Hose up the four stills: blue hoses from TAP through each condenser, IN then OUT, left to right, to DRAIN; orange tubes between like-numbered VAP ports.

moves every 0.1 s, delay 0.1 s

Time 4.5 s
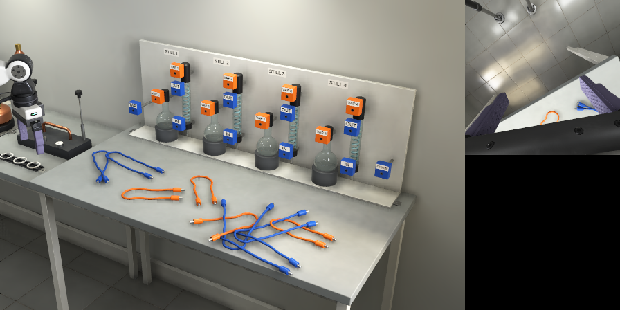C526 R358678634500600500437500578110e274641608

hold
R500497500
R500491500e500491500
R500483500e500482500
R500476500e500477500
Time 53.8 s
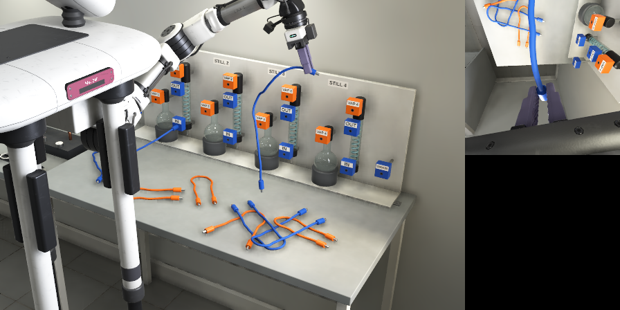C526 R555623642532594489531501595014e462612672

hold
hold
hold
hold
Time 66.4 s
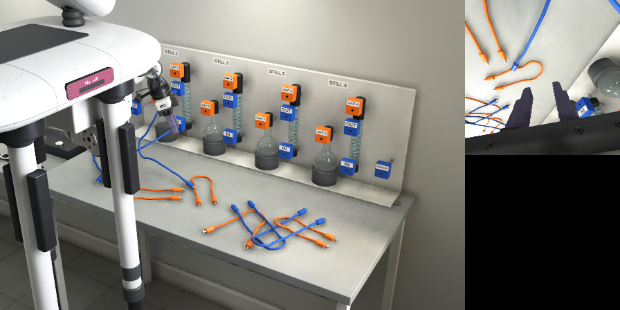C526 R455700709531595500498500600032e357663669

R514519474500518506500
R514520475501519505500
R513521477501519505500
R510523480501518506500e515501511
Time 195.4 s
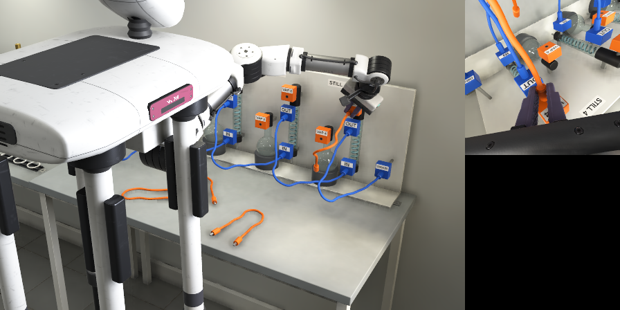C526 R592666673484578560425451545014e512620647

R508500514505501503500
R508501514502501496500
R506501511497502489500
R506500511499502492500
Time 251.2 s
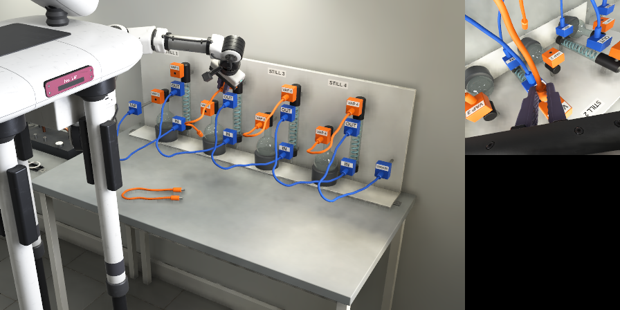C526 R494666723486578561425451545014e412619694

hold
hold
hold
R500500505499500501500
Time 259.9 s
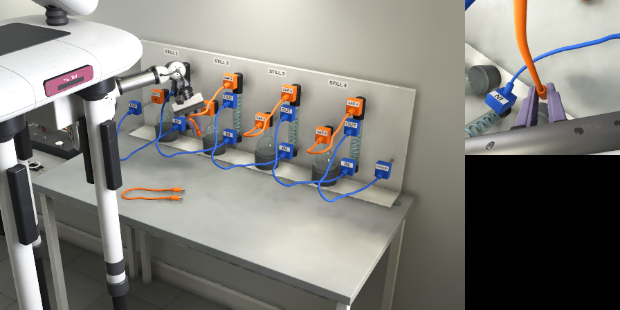C526 R472709727536591481407532480014e375669694

hold
R499498500504503502500
R498496500508506504500e500487502
R498494499512507505500e499482502
R498492499515508506500e498482501
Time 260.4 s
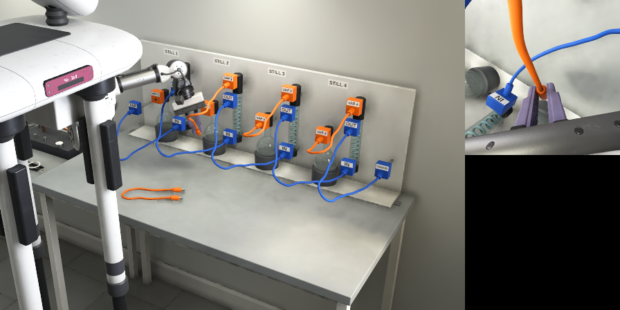C526 R472708727531594486405529488014e375666694

R497492499516510506500e497483500
R497492500516510505500e495484499
R498492500516509504500e496484499
R498493500516509503500e494487498
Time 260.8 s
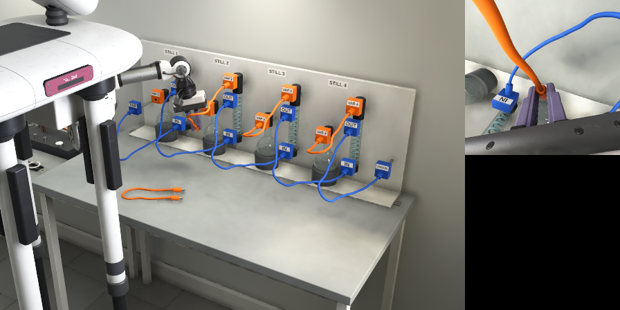C526 R471704727523597506403522508014e374659695

R498492501516510502500e493489497
R498492501517510502500e491489496
R499493501517509501500e492492496
R499493503516509500500e491493495
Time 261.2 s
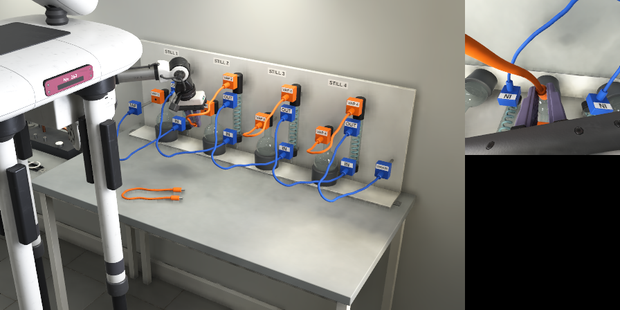C526 R470701727521594527405514526014e371653693

R500493504516510500500
R501493504517510499500
R502492507517509498500
R504494510516509497500
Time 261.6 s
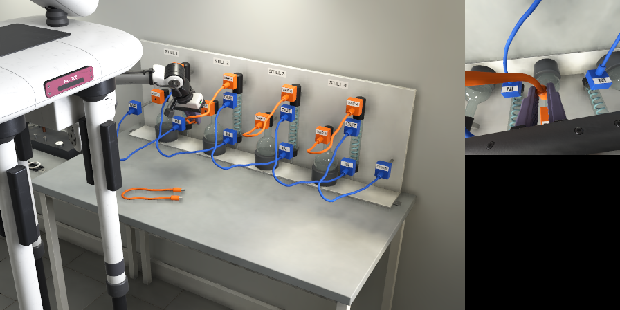C526 R470698729527585546410506542014e366651691

R507497515512508497500
R509498517509505498500e499502500
R506500511505502499500
R502500504
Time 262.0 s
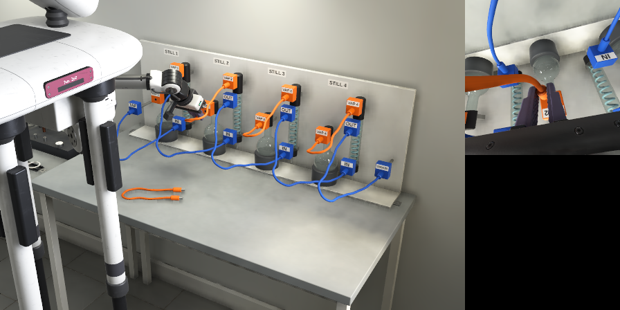C526 R473696735534575557414500551014e364653690

hold
hold
R500500505
R500500510
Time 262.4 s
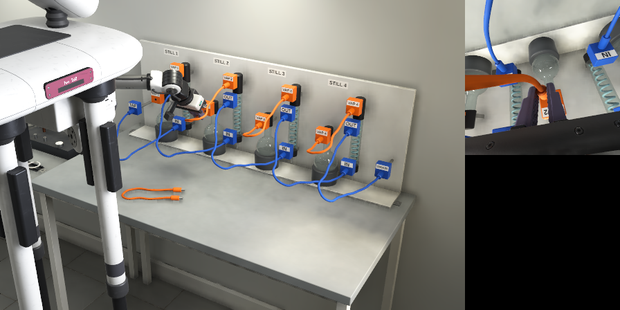C526 R473696736534575557414500551014e364653690

R501500510500501500500
R502500508
R502500505
R502500504
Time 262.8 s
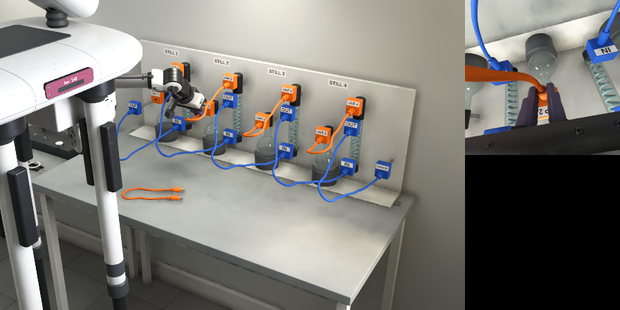C526 R474696740535575557414500552014e365653690

R502501505
R503501505
R504500505
R505500507
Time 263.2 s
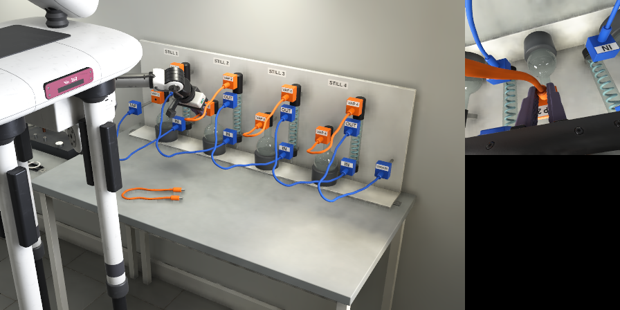C526 R475696741534575557414500552014e366653691

hold
R503501505501500499500
hold
hold
R504501506
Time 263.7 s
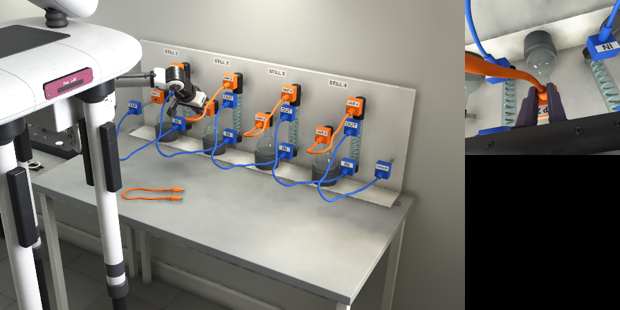C526 R475696742534575556414500551014e367653691

R506501509
R508501513503500503500e510493505
R510501516505500504500
R510501516501500496500
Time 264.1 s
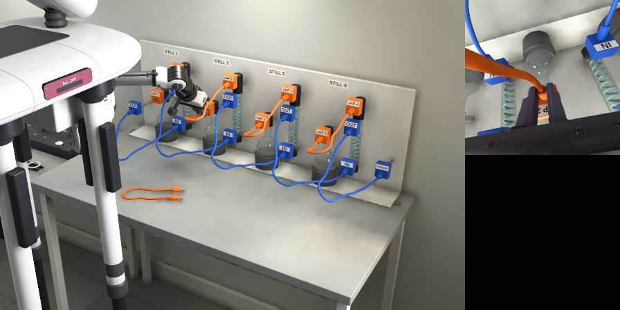C526 R476696743531576557414497551014e369652692

R508501513497501489500
R508501513499501493500
R508501513504500500500
R508500513505500502500
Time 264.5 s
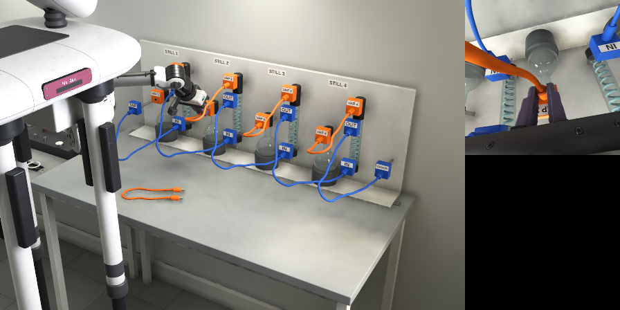C526 R476696743535576554414503551014e368654692

hold
hold
R504500506
R500500500
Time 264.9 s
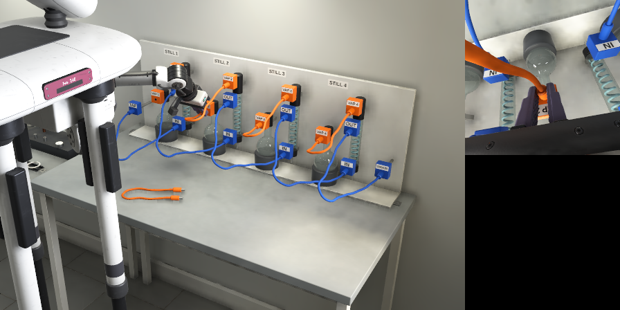C526 R476696743533576555414500551014e369653692

R500500499
R500500499
hold
hold
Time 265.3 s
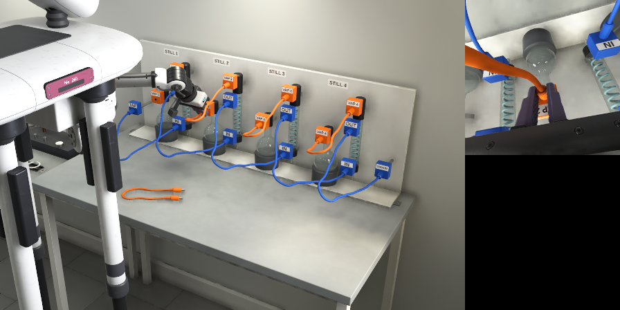C526 R476696743534575557414500551014e368654692

R500500499500501499518
hold
R500500499500500500500
hold
hold
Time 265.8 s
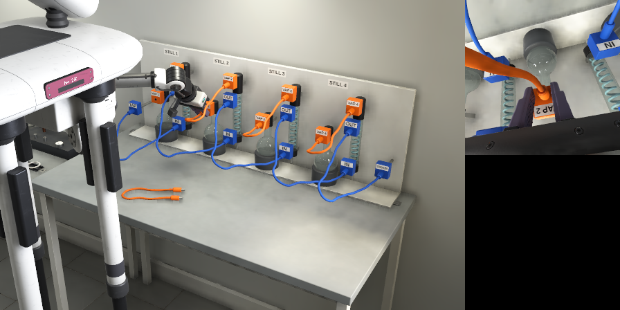C526 R476696743535575557414501552032e367654692

hold
R497495495
R492487487
R488476481499501501500e487483492
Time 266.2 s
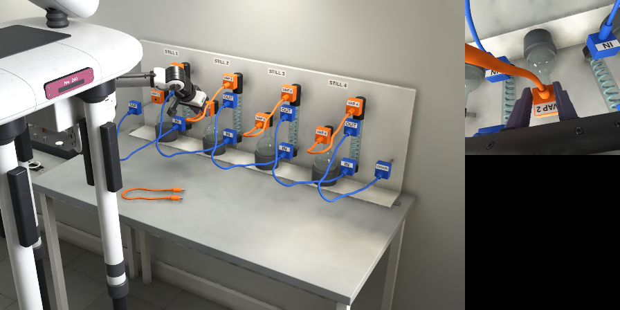C526 R475695742535575557414501552032e367654691

R486466477497503502500e486476490
R486458476495505503500e488472489
R486453478493506505500e492470490
R486453475491508507500e493471490
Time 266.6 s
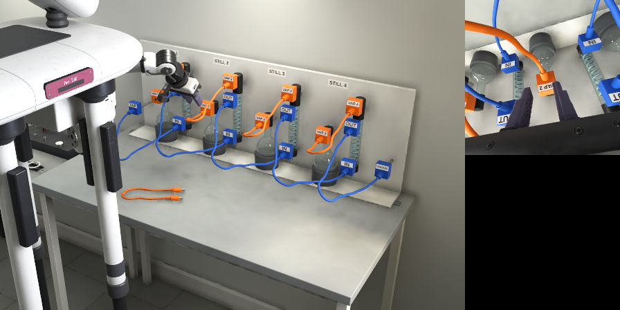C526 R469679732535579551417501556032e361645687

R483457470490509507500e493475489
R478466463489509508500e490481488
R473477456490510509500e486487486
R471490452490510509500e484494486
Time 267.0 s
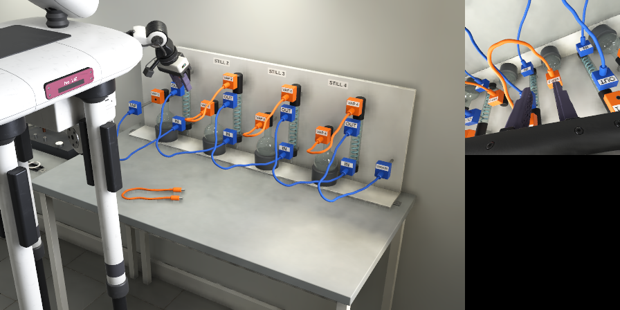C526 R461663717531588535425501566032e357634682

R470503450490510509500e483500486
R473518455490510510500e486505490
R478534464490510512500e492511497
R486543476491510511500e498514503
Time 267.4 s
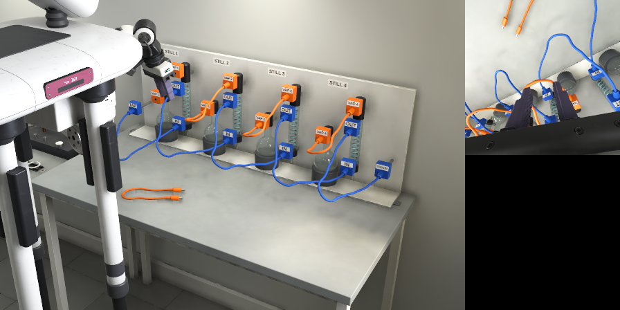C526 R449666697522596518436501576032e350633676

R493542488493508509500e503514507
R497530496495505506500e504510507
R499514499e502504503
hold
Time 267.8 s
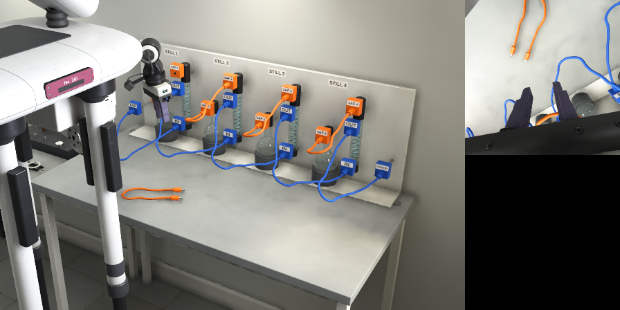C526 R446682692513599507443501582032e350639678

hold
hold
B498502500
B492510500
B483520500
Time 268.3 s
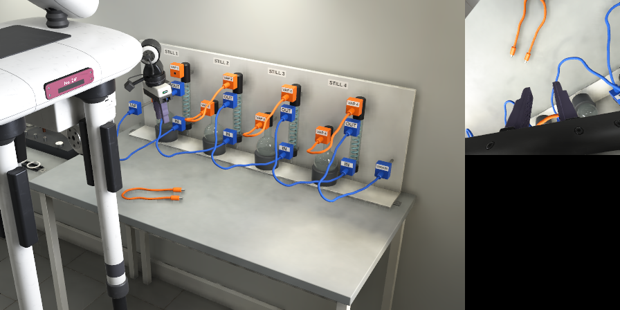C526 R446682692513599507443501582032e350639678

B477527501
B475529501
B477527501
B483520500
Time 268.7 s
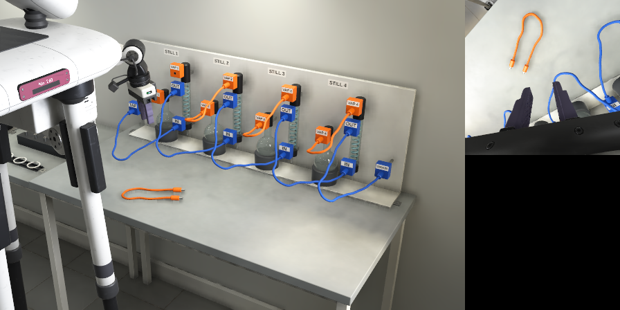C526 R432681690513599507443501582032e337639676

R501500500 B492509500
hold
hold
hold
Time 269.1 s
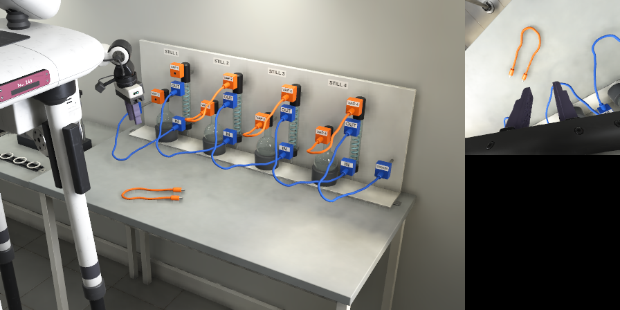C526 R425681689513599507443501582032e330639675

hold
hold
hold
R510511494501505498500
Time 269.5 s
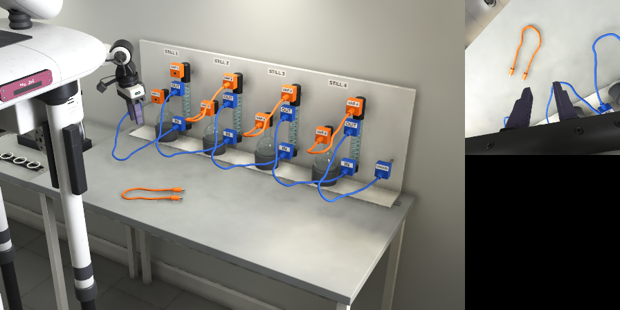C526 R426681689513599507443501582032e330639675

R520522487503510496500
R528532482503513494500
R533536480503515493500e513522514
R535538478503517492500
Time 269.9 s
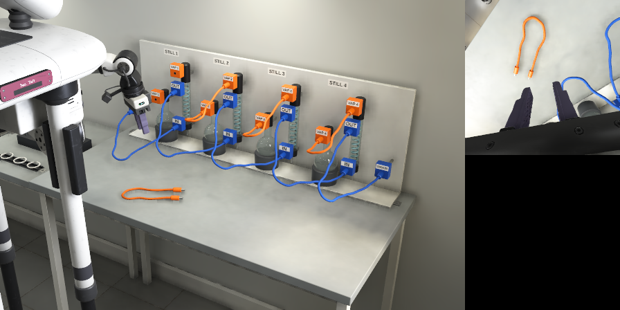C526 R433690684518598509454501589032e333645678

R535539478503517492500
R534540479503517491500
R530541481502517491500
R522543485501516492500e506535501
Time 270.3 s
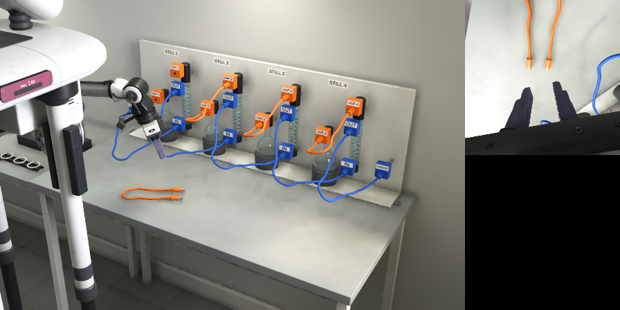C526 R448707675532595507478501597032e341657685

R515544490501515492500e498532495
R508539495501513493500e493526492
R502530499500510495500
R500516500
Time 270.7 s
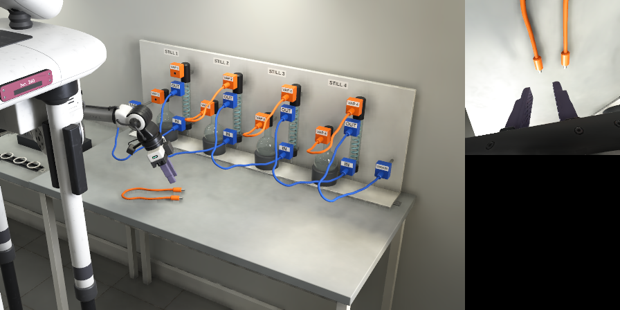C526 R456726671543590500500500600032e341671684

R500505500500501499500
R500501500
hold
R500501500
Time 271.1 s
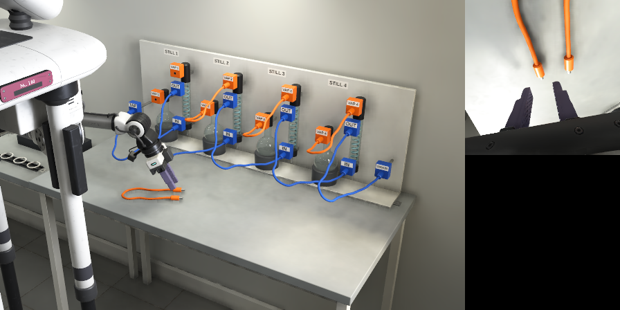C526 R456730671545589498505500600032e340674682

R500509500
R500518499
R500522499
R500522499500501501500
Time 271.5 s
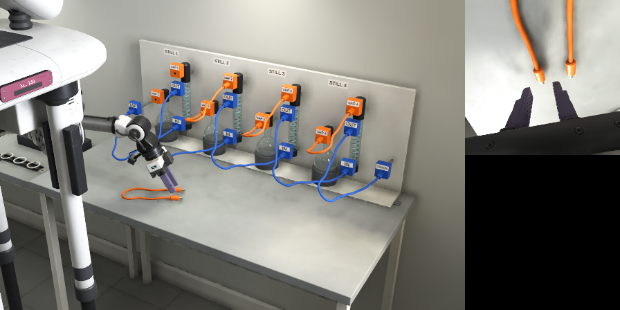C526 R456734671545589498505500600032e340676682

R500519500
R500514500500500500500
R499507499
hold
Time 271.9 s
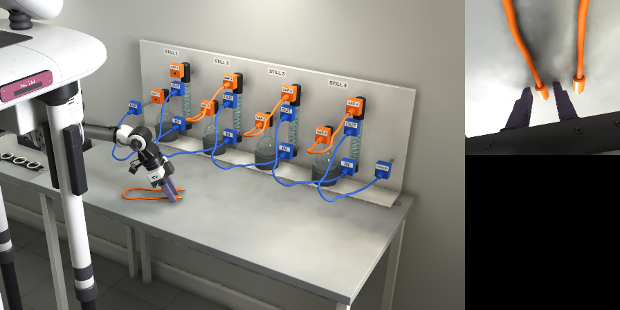C526 R456742670545589497505500600032e340680681

hold
R499502500500500501468
hold
hold
hold
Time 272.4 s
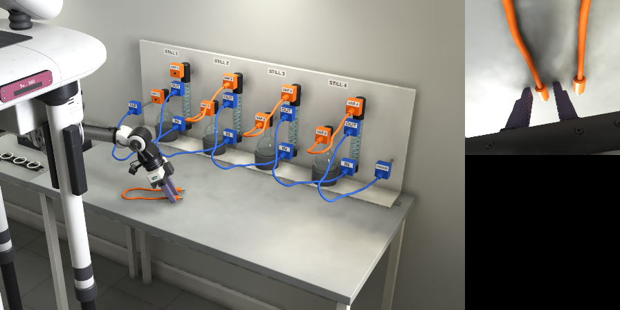C526 R456742670545589498505500600032e340681681

hold
R500502501
hold
hold
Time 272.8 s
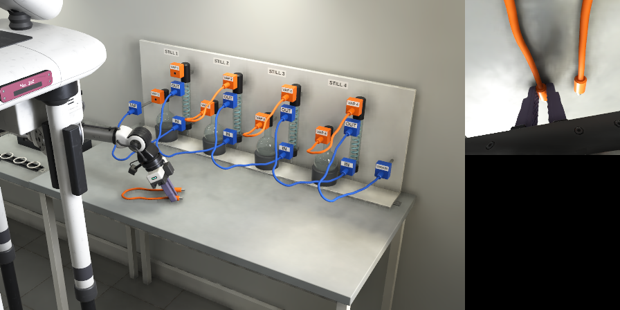C526 R456742670545589498505500600014e340681681

R500488502500499501500
R499473504501498501500
R499459507502496503500e504472510
R497452512502493506500e509465513
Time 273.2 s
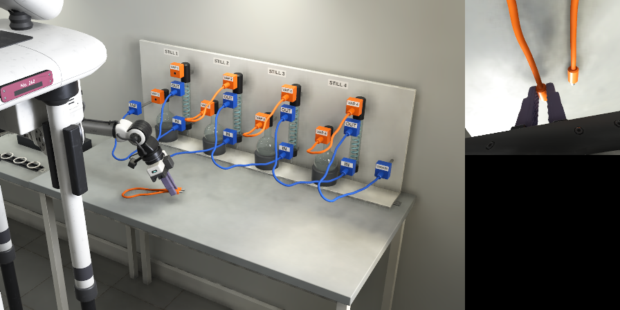C526 R455734671544590499503499600014e340678682

R496451516503489508500e512461514
R495453520504487509500e515460512
R494454524505486509500e516460511
R493455527505485509500e514458507
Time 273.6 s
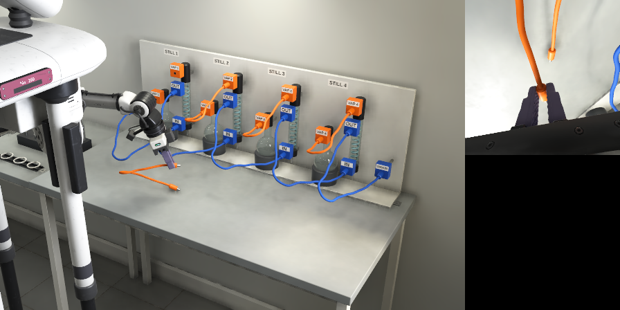C526 R453713679532594510487494599014e345661687

R493457528505485508500e512462504
R493456530505485507500e510463501
R492458533506485505500e508465498
R491460535507485504500e506468496
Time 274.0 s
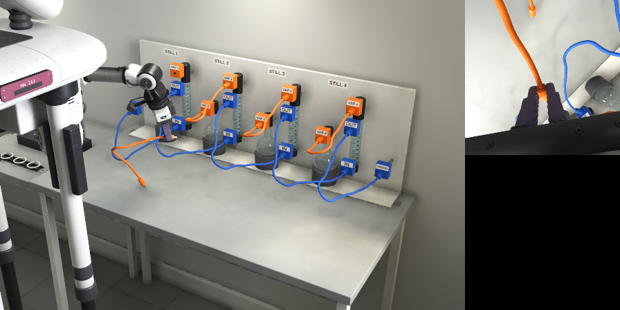C526 R450694691517596522466484593014e350645689

R491462537508485504500e505472496
R490463538509485503500e505472494
R490464540510485501500
R489466542511485501500
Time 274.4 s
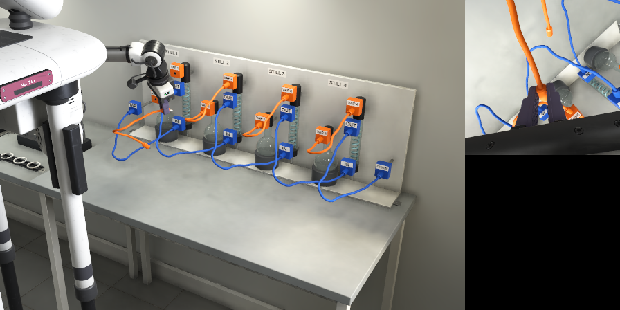C526 R446677707506593536447472580014e352632687

R489469542511486501500
R490470542512487501500e505480494
R490470542513487501500e507480494
R491472542512487501500e510491500
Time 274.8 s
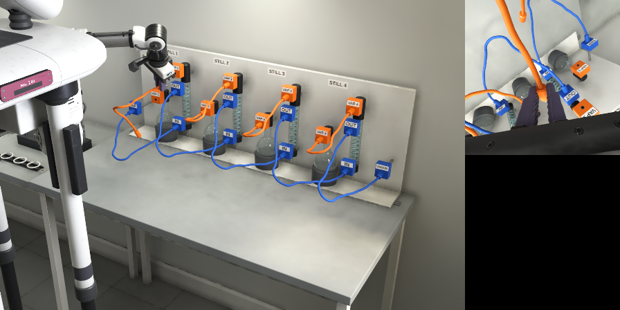C526 R441663726496586552433460562014e354623684

R496483542510489501500e515506509
R503498540508492502500
R509512534
R513519527
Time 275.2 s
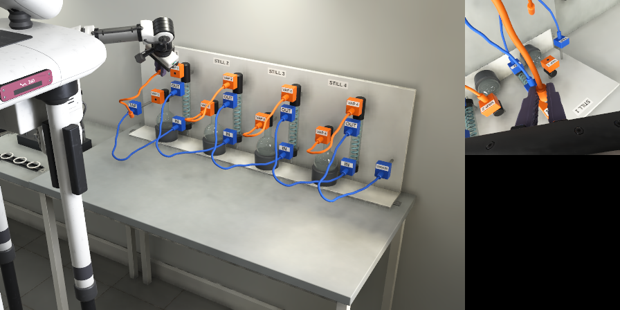C526 R440658743486578561425451545014e360623687

R513520521
R511518516
R506510509
hold
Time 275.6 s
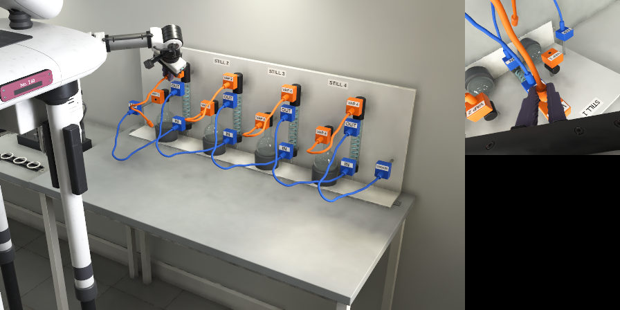C526 R445666752486578561426451545014e367628691

hold
hold
hold
hold
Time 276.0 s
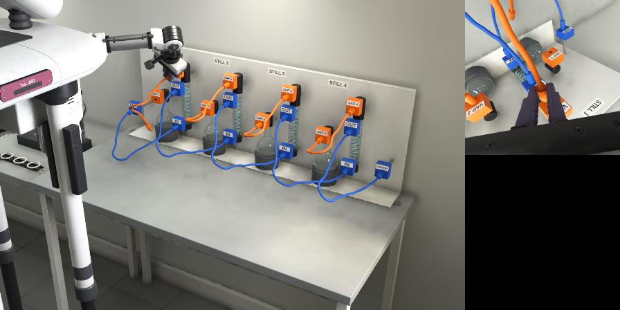C526 R445666752486578561426451545014e367628691

hold
R500500505500499500500
R500500510
R501501511e504498500
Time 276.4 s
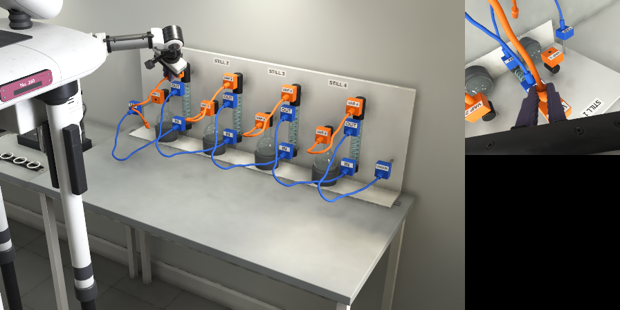C526 R445666753485578561425451545014e367629691

R501500509
R502499505
R502500504
R503501504
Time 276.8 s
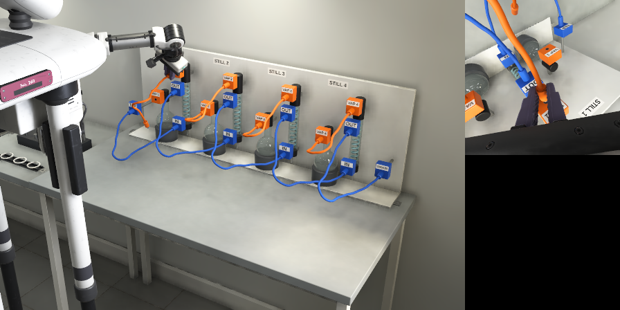C526 R445666757486578561425451545014e369628691

R503500505
R503500506
R504500507
R504500506
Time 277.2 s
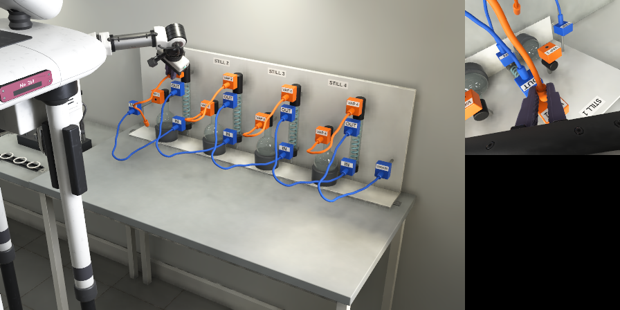C526 R446666758485578561425451545014e371629692

hold
hold
hold
R503500506
